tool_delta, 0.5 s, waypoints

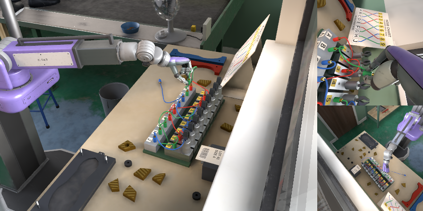R 89 775 1173, 47 83 -32, 72 -15 68, 0, tips 15 36 123, 17 59 122, 7 33 70, -8 29 64, -17 31 57. Base. Camera 962, -3 61 79, 100 4 0

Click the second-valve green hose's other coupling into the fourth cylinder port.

R498490581501477471500t502517494i501486496m500500500r500500498l501500501 B500500500
